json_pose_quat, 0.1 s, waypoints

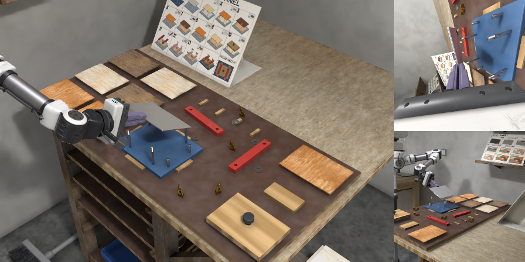R 683 -202 1045, 85 -36 -39, -35 16 -92, 3. Base. Camera -219 -718 1837, 72 28 -63, 36 -93 0
{"arm": {"position": [0.683, -0.202, 1.045], "rotation": [0.308, -0.457, 0.696, -0.461], "gripper": 0.003}, "base": [0.000, 0.000, 0.000]}

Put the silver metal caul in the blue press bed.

{"arm": {"position": [0.685, -0.200, 1.034], "rotation": [0.320, -0.448, 0.682, -0.481], "gripper": 0.000}}
